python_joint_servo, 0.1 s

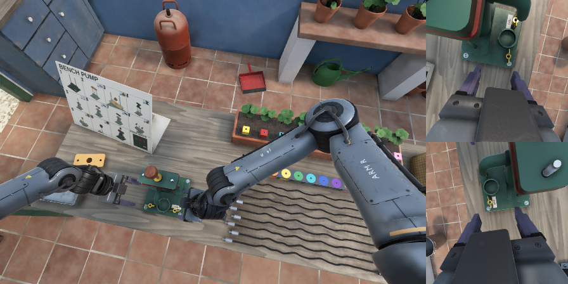R joints 69 15 -118 112 -32 -40 98, 289 76 123, 18 44 -88, 93 -38 0, 76. L joints 76 54 -121 95 -41 13 17, 373 263 92, -17 -39 -90, -92 38 0, 68. Torso joints 593. Base. Camera 215 -12 880, 35 -8 -93, -21 -98 0
right.servo_j([1.204, 0.260, -2.067, 1.951, -0.561, -0.695, 1.703])
right.gripper.move(0.076)
left.servo_j([1.332, 0.937, -2.116, 1.666, -0.718, 0.218, 0.298])
left.gripper.move(0.068)
torso.move(0.593)
base.move(0.000, 0.000, 0.000)

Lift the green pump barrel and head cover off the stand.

right.servo_j([1.250, 0.436, -2.120, 2.075, -0.279, -0.686, 1.487])
left.servo_j([1.309, 0.862, -2.080, 1.495, -0.716, 0.447, 0.254])
base.move(0.000, 0.000, 0.001)
